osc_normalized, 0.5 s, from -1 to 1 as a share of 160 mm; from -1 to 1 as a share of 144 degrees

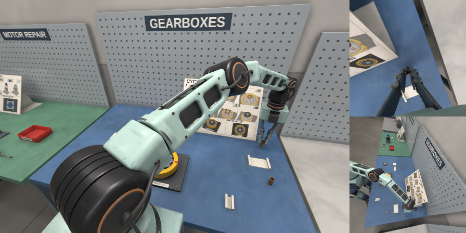R 608 -376 61, 1 0 -100, -12 -99 0, 14. Base. Camera -72 -148 584, 80 25 -54, 28 -96 -3

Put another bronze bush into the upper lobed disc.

[-0.082, 0.184, 0.541, 0.001, 0.002, 0.022, 0.90, 0.000, 0.000, 0.000]
